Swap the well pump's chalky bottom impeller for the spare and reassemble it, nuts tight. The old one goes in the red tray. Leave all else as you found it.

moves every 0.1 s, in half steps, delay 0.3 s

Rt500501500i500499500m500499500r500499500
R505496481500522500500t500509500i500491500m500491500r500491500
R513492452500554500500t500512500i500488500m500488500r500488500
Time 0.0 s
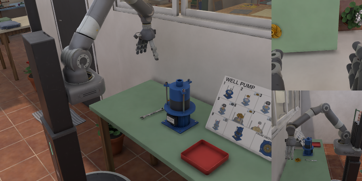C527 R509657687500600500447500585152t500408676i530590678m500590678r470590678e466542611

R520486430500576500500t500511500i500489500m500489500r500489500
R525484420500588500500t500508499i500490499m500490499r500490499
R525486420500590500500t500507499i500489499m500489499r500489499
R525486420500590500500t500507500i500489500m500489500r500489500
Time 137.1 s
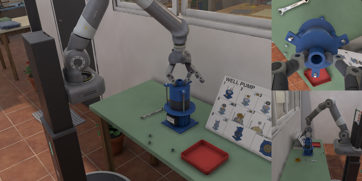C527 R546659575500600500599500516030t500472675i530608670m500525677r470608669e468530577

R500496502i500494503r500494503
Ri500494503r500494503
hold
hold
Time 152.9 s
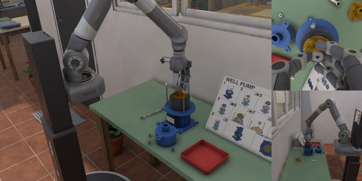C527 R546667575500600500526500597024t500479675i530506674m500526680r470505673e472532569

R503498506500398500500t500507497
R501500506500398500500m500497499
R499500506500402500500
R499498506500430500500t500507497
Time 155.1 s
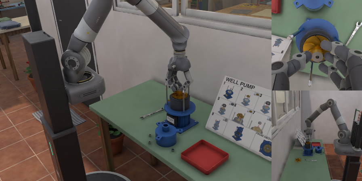C527 R546667576500600500425500566032t500473675i530524677m500528677r470523677e473533560

R500500500500598500500r500502500
R500500500500600500500
R500500500500600500500i500501500
R500500500500602500500
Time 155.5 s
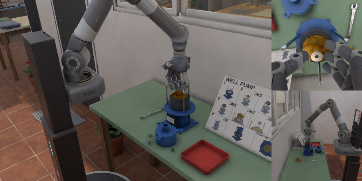C527 R546667575500600500470500595035t500469675i530527678m500528678r470527678e473532564

R500500500500602500500
R500500500500600500500
R500500500500600500500
R500500500500600500500
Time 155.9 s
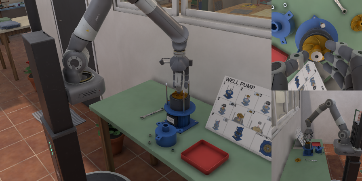C527 R546667575500600500545500589034t500470676i530527678m500528678r470527678e472532570

R498500500500600500500
R498500500500602500500
R500500500500602500500
R500500500500600500500
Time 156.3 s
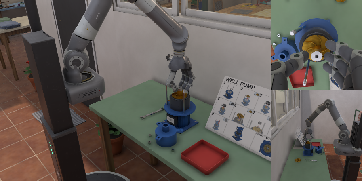C527 R546667575500600500595500532034t500470676i530528678m500528678r470527678e472532576

R500500500500600500500
R500500500500600500500
R500500500500600500500
R500500500500602500500
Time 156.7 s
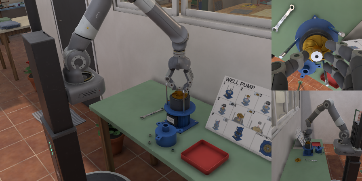C527 R546667575500600500590500456034t500470676i530527678m500528678r470527678e471533582

R500500500500602500500
R500500500500600500500
R500500500500600500500
R500500500500600500500
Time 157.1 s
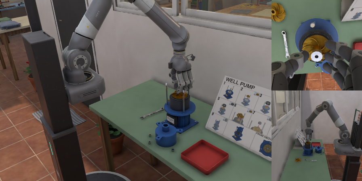C527 R546667575500600500533500406034t500470676i530527678m500528678r470527678e471535590

R500500500500600500500e497520551
R498500500500600500500
R500500500498602500500
R500500500500602500500
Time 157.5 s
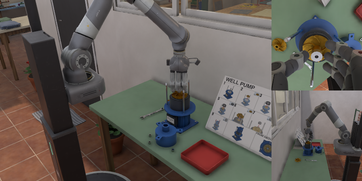C527 R546666575500600501458501409034t500470676i530526678m500528678r470527678e470538599

R500502500500600500500
R500502500500596500500
R500500500500566500500
hold
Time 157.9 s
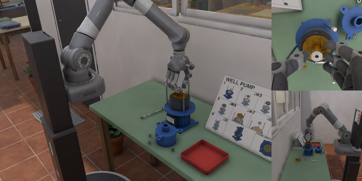C527 R546667575500600500406500466034t500470676i530527678m500528678r470527678e470545611

R500500498500504500500
hold
Rt500502500i500498500m500497500r500498500
Rt500505500i500496500m500495500r500496500
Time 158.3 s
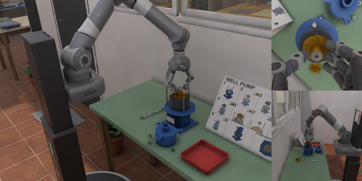C527 R546667575500600500400500495034t500470676i530527678m500528678r470527678e470548615

R500500500500498500500m500495500
Rt500505500i500496500m500495500r500496500
R500500500500498500500t500505500i500496500m500495500r500496500
R500500500500496500500t500499500i500496500m500500499r500496500
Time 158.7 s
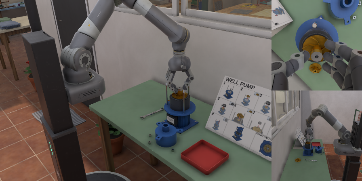C527 R546667575500600500400500494027t500473676i530524678m500524678r470524678e470548615

R500500500500496500500t500501500i500501500m500498499r500501500
R500500500500490500500t500503499i500501500m500497499r500501500
R500500500500478500500t500507498i500499500m500495499r500500499
R500500500500448500500t500508497i500497499m500494498r500497499
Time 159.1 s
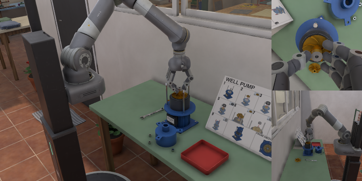C527 R546667575500600500400500491026t500474676i530521678m500524678r470521678e470547614

R500500500500418500500
R498500500500402500500m500494498
R498498498500400500500
R498498498500400500500
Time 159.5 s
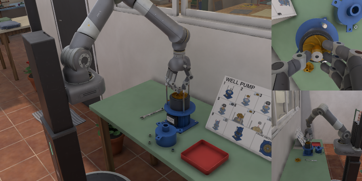C527 R546667575500600500411500455024t500476675i530520677m500523678r470520677e470544609

R500498498500398500500
R500498498500398500500
R500498498500400500500
R500498498500400500500
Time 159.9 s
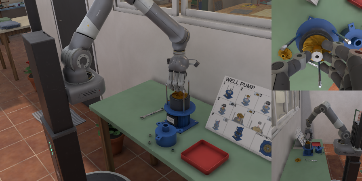C527 R546667576500600500468500405024t500476675i530519677m500523678r470519677e471538599

R500498498500398500500
R500498498500398500500
R500500498500400500500
R500498498500400500500
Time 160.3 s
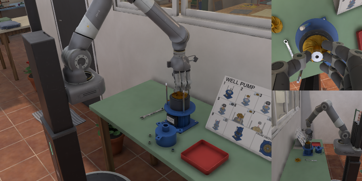C527 R546667576500600500544500410024t500476675i530519677m500523678r470519677e471535590

R500498500500400500500
R502498500502400500500
R502498500502400502500
R502498500500398500500
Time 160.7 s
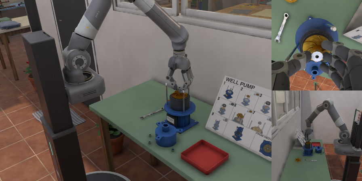C527 R546667575500600499594499466024t500476675i530519677m500523678r470519677e471533582

R502500500500398500500
R500498500500400500500t500507498
R502498500500400500500
R500500500500398500500
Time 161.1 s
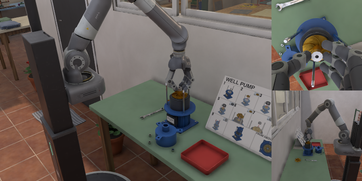C527 R546667575500600500591500542024t500476675i530519677m500523678r470519677e472532575

R500498502500398500500
R500498502500400500500m500493499
R500500502500400500500
R500500502500400500500
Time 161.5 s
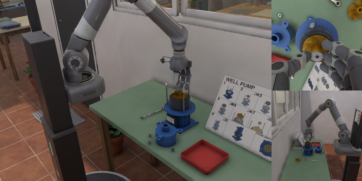C527 R546666575500600500526500597024t500476675i530519677m500523678r470519677e472532569

R500500502500398500500
R500500500500398500500
R500500500498402500500
R500500502498434500500i500499500m500493498
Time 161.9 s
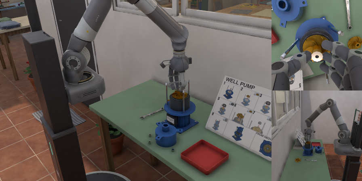C527 R546666575501600500450500587023t500476675i530519677m500523679r470519677e473532563

R498500500500474500500
R498500500
hold
Rt500506498m500494498
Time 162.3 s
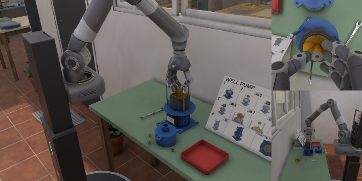C527 R546666575500600500420500560023t500476675i530519677m500523679r470519677e473532559

R500500500500502500500t500502499m500497499
R500500500500506500500t500499500i500501500m500501500r500501500
R498500500500514500500t500498500i500502500m500502500r500502500
R498500500500524500500t500497500i500504500m500503500r500504500
R500500500500552500500t500496500i500505500m500504500r500505500
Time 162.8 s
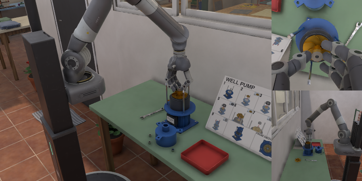C527 R546666575500600500422500562025t500476675i530519677m500524679r470519677e473532559

R500498502500582500500
R500498500500596500500i500504501r500503501
R500500500500600500500i500503501r500503501
R500500500500602500500t500499500i500503501m500500499
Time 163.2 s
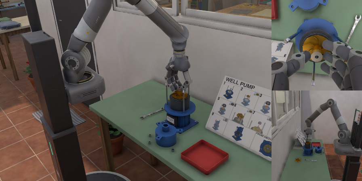C527 R546666575500600500444500583031t500473676i530522677m500527679r470523677e473532562

R500500500500602500500
R500500500500600500500i500502500r500502500
R500500500500600500500
R500498500500602500500i500501500
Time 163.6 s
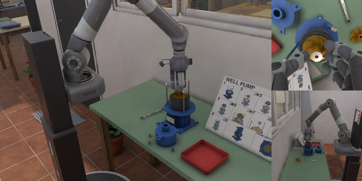C527 R546666575500600500518500598034t500471676i530526678m500528678r470526678e472532568

R500498500500600500500
R500500500500600500500
R500502500500600500500
R500500500500602500500
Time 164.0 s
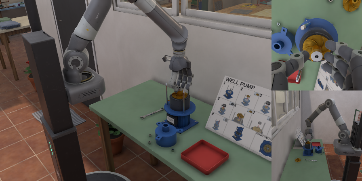C527 R546666575500600500582500558034t500471676i530527678m500528678r470528678e472532574

R500500500500602500500
R500500500500600500500
R500500500500600500500
R500500500500600500500
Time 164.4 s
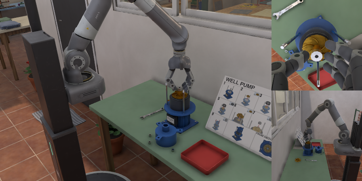C527 R546666575500600500597500474034t500471676i530527678m500528678r470528678e471533580

R498500500500600500500e496510541
R500500500500602500500
R500500500500600500500
R500500500500600500500
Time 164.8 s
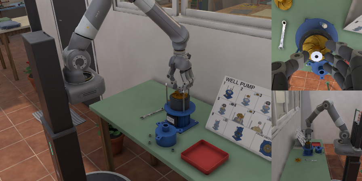C527 R546666575500600500559500419034t500471676i530527678m500528678r470527678e471535588

R500500500500600500500
R500500500498600500500
R500500500498602500500
R500500500500602500500
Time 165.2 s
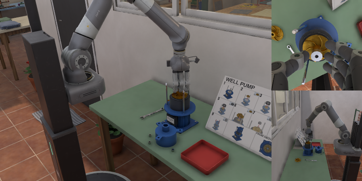C527 R546666575500600501486501401034t500471676i530527678m500528678r470528678e470537597

R500500500500600500500
R500502500500600500500
R500502500500598500500
R500500500500566500500
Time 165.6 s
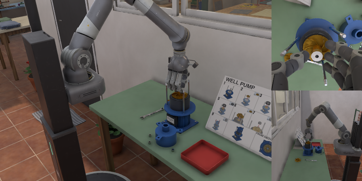C527 R546666575500600500420500440034t500471676i530527678m500528678r470528678e470542607

R500500500500524500500
hold
hold
hold
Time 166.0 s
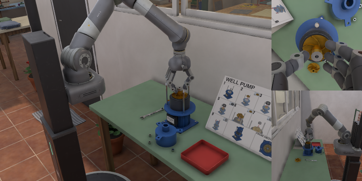C527 R546666576500600500400500495034t500471676i530527678m500528678r470527678e470547614

hold
hold
R498502500
hold
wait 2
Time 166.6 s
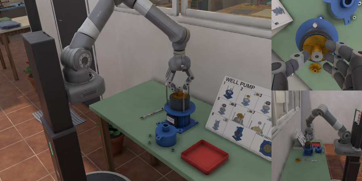C527 R546666575500600500400500494034t500471676i530527678m500528678r470527678e470547614

Rt500505500i500496500m500496500r500494500
Rr500491500
R500500500500498500500i500496500m500496500r500496500
Rt500504500i500496500m500496500r500496500
R500498500500498500500t500499500i500496500m500496500r500497500
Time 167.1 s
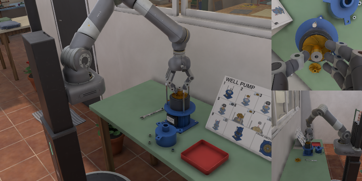C527 R546667575500600500400500494029t500473676i530525678m500526678r470524678e470547614

R500498500500494500500i500496500m500495500
R500500500500486500500t500502499i500501500m500499500r500501500
R500500500500474500500t500506498i500500499m500498499r500500499
R500500498500444500500t500509497i500499499m500497498r500499499
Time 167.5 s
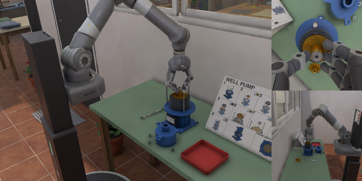C527 R546666575500600500400500491026t500474676i530521678m500523678r470519678e470547614

R500500498500414500500t500508498
R500498500500400500500
R498498500500398500500
R498498498500398500500i500499500m500495499
